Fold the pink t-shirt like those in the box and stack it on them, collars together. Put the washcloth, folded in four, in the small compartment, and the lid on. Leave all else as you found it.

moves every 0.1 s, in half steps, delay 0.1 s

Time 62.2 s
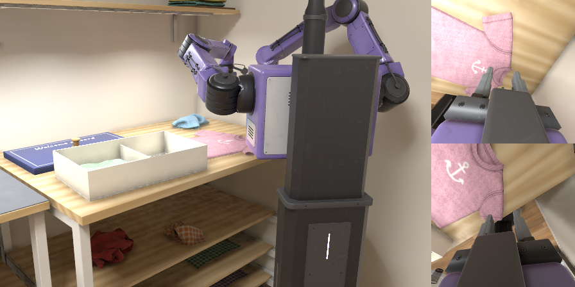C516 R548586640500600500594500535044e606490595 L511582684500600500563500578044e482523606

R498500501
hold
L502498499
hold
hold
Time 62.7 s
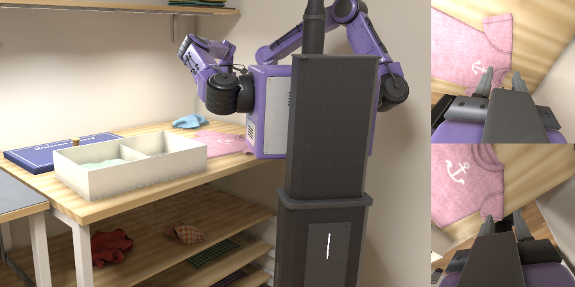C516 R547586640500600500593500535044e606490595 L510582685500600500563500578044e482523606

R496506501 L498508501
R493514504500502500500 L495518504500498500500
R487524506e490516519 L492532506
R481534508500504500500e492524528 L489544509500496500500
R478544508500506500500e484528531 L488558510500494500500
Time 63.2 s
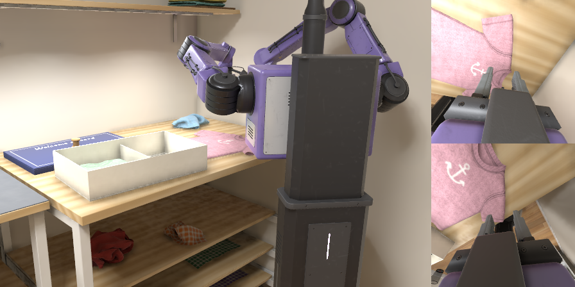C516 R546588640500600500594500535044e604491596 L509585685500600500562500578044e482524606

R476554509500506500497e476532527 L489566512500494500497
R479560506500506500500e477534529 L489572509500494500500
R482564507501506502500e484538534 L491572508500494500500
R488566504501506502500e492540538 L494574505500494500500
R493566504501506502500e493540536 L497574503500494500500
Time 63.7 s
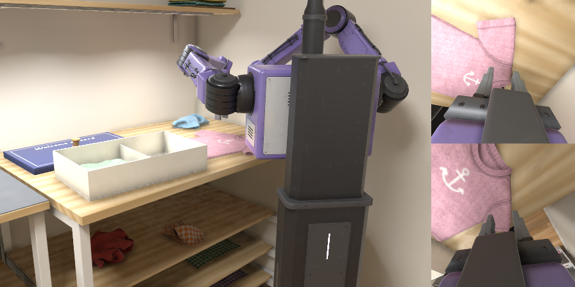C516 R542599642500600500595500531041e600498603 L507598687500600500559500581041e481531608

R496562501500504500500e493536532 L500568503
R498556501e494532528 L500558500
R500544500e499528524 L500544500
R500534500e502522519 L502532499
R500518500e503514510 L500518500
